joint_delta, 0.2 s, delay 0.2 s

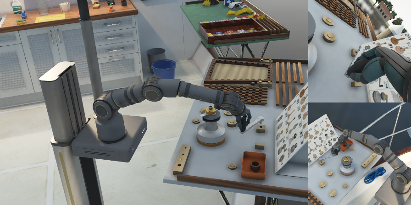R joints 7 58 14 47 28 57 -72, 658 106 106, 4 6 -100, 51 86 7, 21, tips 12 21 104, 20 54 106, 5 54 105. Torso joints 575. Base. Camera 727 -1302 1003, -28 83 -48, 96 28 -8

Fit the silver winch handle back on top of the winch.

R547337514638513529506485t501516495i499490497m500492497
